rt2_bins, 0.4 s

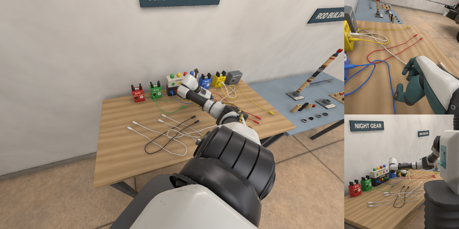R 266 -706 56, 13 -37 -92, -94 -33 0, 14, tips 17 26 106, 18 68 107, 7 44 74, -10 40 66, -22 39 60. Base. Head -51 49. Camera 48 -68 627, 40 -51 -76, -78 -62 1

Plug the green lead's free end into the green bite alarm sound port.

0 126 126 127 129 128 128 217 128 128 128 128 128 128 128 128 128 128 128 128 128 128 128 134 138 128 128 128
